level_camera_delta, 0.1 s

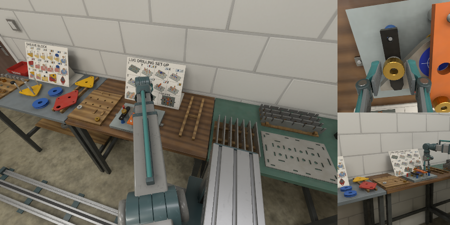R -130 690 650, -1 100 0, -93 0 37, 37. Base. Camera 786, 0 72 70, 100 0 0

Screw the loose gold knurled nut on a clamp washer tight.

R500500500500500500487
